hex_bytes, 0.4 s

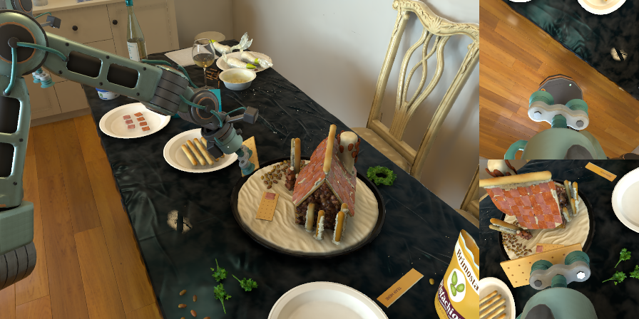R 5 568 778, 53 84 13, 7 11 -99, 0. L -491 445 957, 9 100 0, 69 -6 -72, 40. Camera 802, -1 58 81, 100 2 0

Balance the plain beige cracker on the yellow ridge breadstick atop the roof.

C3D63292D67F75E9A1FFF800800800800800800000
